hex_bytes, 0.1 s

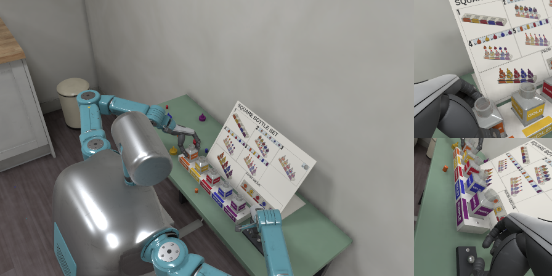R 226 1050 719, 0 100 0, 7 0 100, 11, tips 18 28 106, 17 65 108, 6 43 74. L -6 1022 1069, 28 88 -38, -81 0 -59, 37, tips 16 -21 124, 21 -72 125, 4 -73 125. Base. Camera 1092, 4 66 75, 100 -6 0

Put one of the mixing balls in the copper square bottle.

800800800800800800E268008008008008008008008008007F3800819800800800C59800800800800800800800800800800800800
